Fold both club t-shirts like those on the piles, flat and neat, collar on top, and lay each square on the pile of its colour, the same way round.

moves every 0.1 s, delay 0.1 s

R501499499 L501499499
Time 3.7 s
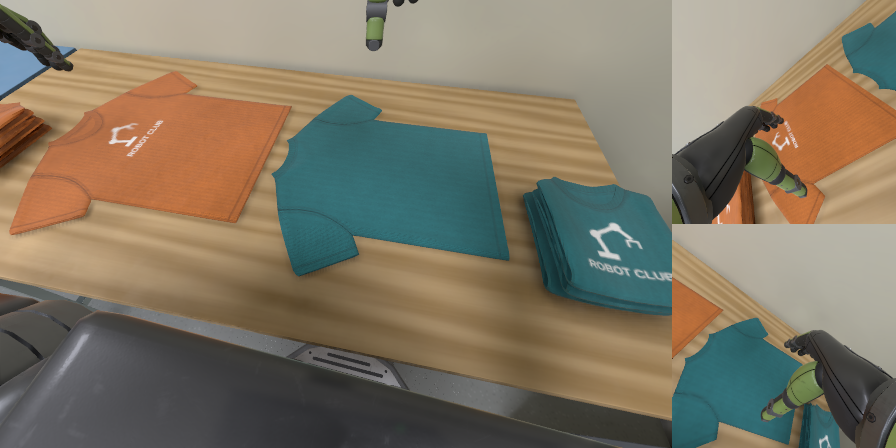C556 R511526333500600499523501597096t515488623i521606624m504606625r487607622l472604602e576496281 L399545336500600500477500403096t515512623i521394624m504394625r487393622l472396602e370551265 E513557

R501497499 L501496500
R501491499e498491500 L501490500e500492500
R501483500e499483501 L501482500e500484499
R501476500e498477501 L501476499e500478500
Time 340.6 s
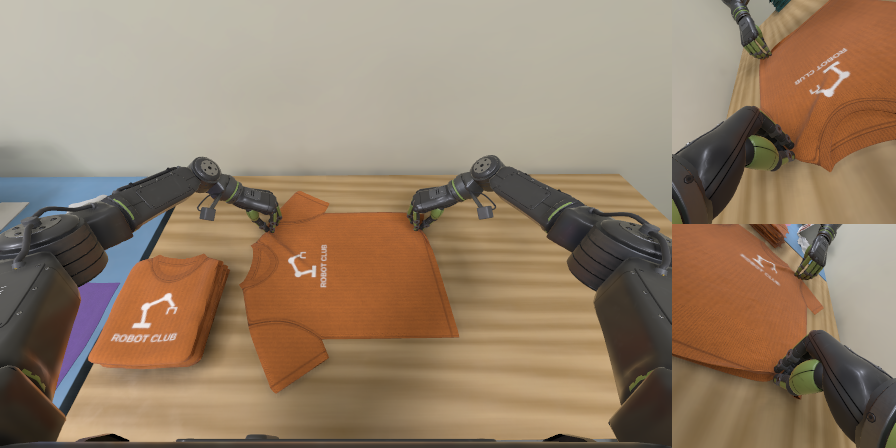C549 R556642370493600501401493513000t515537626i522550626m504549626r488547622l473549609e596575299 L452642368507600501401507485000t515464626i522450626m504451626r488453621l472450609e404574299 E500550

R501487499500500503500t502517494i498490496m501494497 L499487499501500496500t503471488i498515494m501508496l500501500
R500481498501500504500t503526489i498485494m501492496 L499481498501500495500t503470487i498516493m501509495
R500478498501500505500t503529487i498483493m501492495 L498478498501500495500i499517493e493492499
R501479498500500505500e504492500 L499479498501500496500
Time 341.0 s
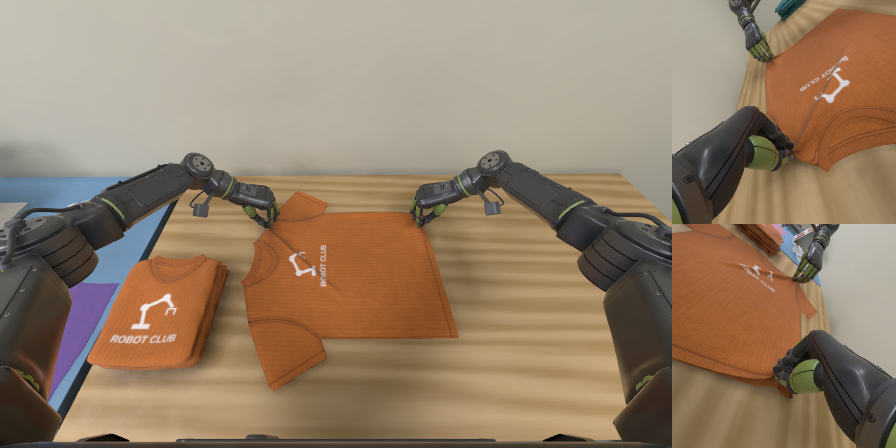C549 R556637369488599502402488513000t515544624i524547625m504548626r488547622l473549609e599574297 L452636368513599502402513486000t514463625i520450626m503452626r488453621l473451609e402573297 E500550

R500484499500500504500t503521490i496490495 L499484499500500497500
R500488499i499488494 L500488500500500497500
R499494499500500501500m500488494 L500494500
R500497499
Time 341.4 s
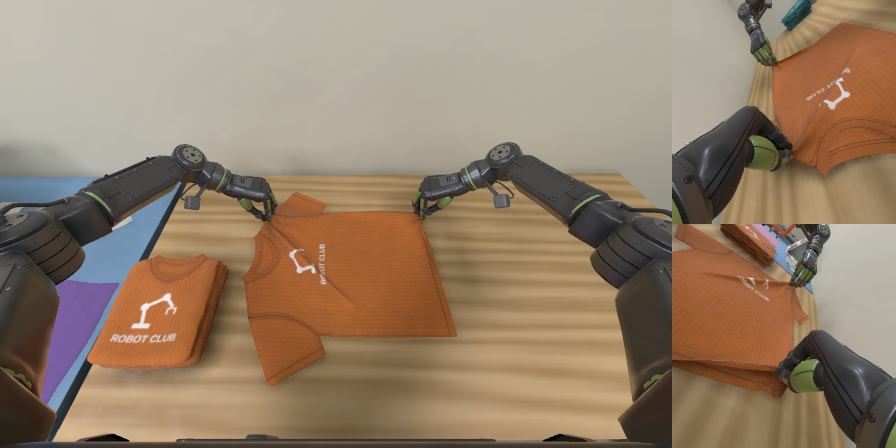C549 R556631369483599502402483513000t511548622i520545624m505553628r488547622l473549609e601571296 L452630368517599502403517486000t513462625i518449626m503452626r488453621l473451609e399570297 E500550

hold
hold
hold
Rt508519491
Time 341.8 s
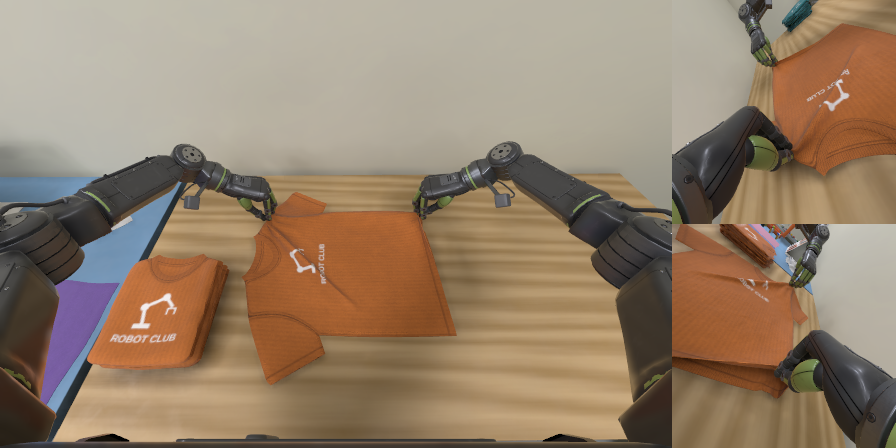C549 R556630369483599502402483513000t510548622i520544623m502552628r488547622l473549609e601571296 L452630368517598502403517486000t513462625i518449626m503452626r488453621l473451609e399570297 E500550

hold
hold
hold
hold
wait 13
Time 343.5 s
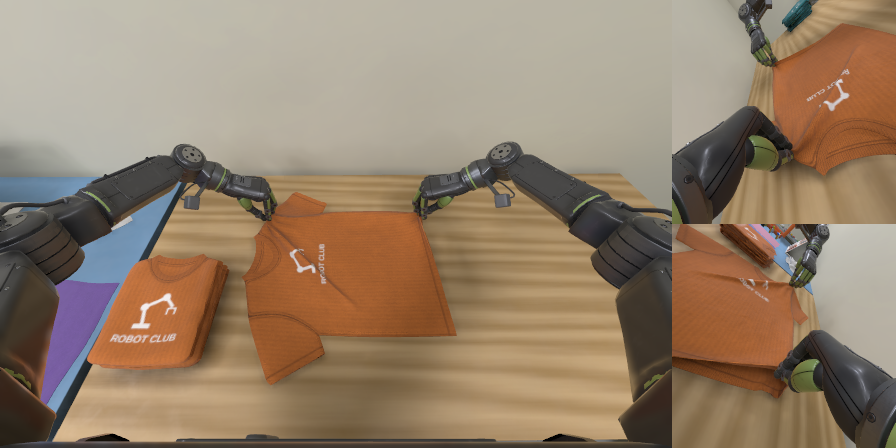C549 R556630369483599502402483513000t510549622i520542622m502552628r488547622l473549609e601571296 L452630368517599502403517486000t513462625i518449626m503452626r488453621l473451609e399570297 E500550

hold
hold
hold
hold
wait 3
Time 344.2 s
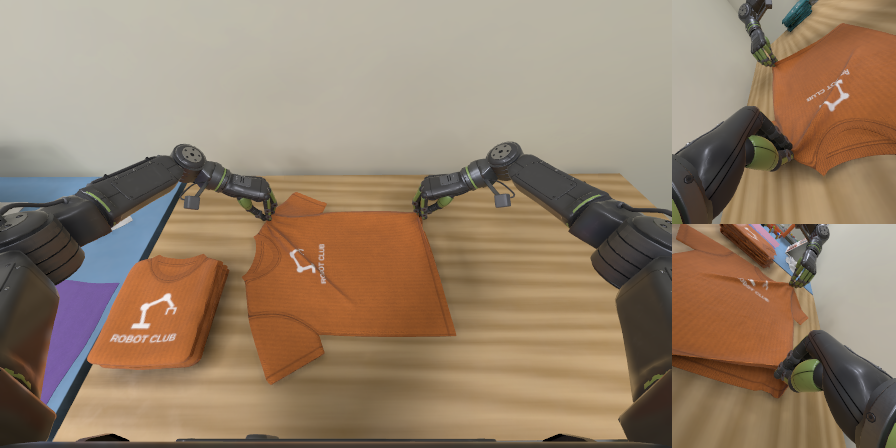C549 R556630369483599502402483513000t510550621i520541622m502553628r488547622l473549609e601571296 L452630368517599502403517486000t513462625i518449626m503452626r488453621l473451609e399570297 E500550

hold
hold
hold
hold
Ri500493497
L500498498
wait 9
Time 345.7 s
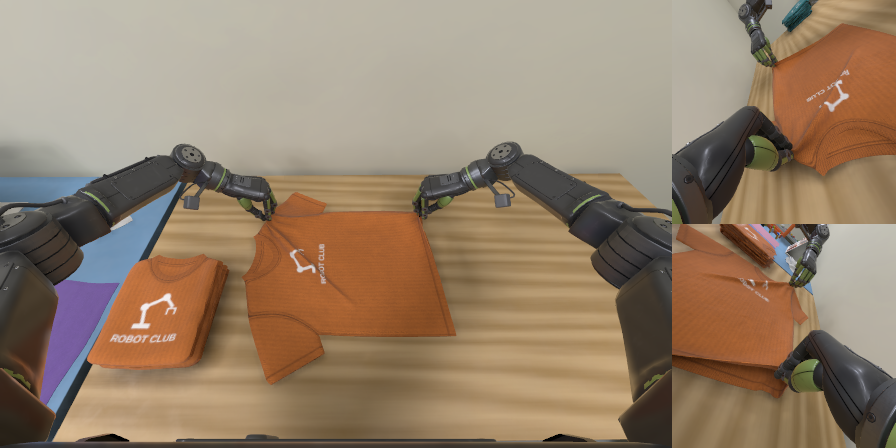C549 R556630369483599502402483513000t509550621i519541622m502553628r488547622l473549609e601571296 L452630368517598502403517486000t513462625i518449626m503452626r488453621l473451609e399570297 E500550

hold
hold
hold
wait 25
R500504499
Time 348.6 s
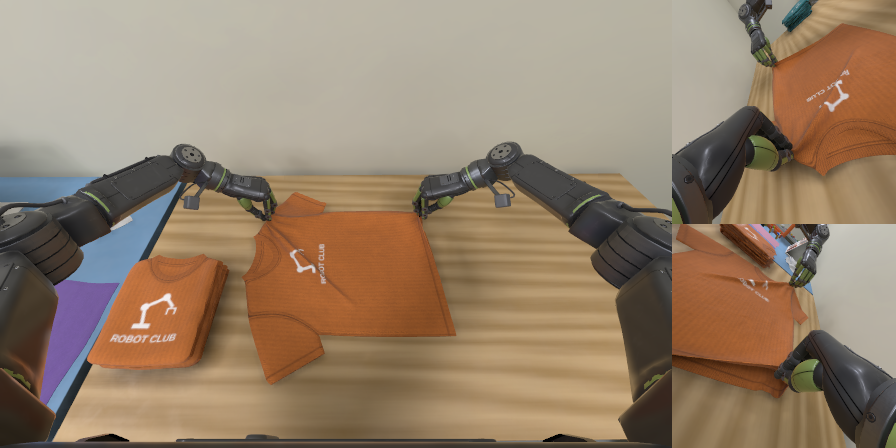C549 R556630369483599502402483513000t509550621i519541622m502553628r488547622l473549609e601571296 L452630368517598502403517486000t513462625i518449626m503452626r488453621l473451609e399570297 E500550

R500510499500500499500
R501514498500500498500
R501516498500500498500
R501515498
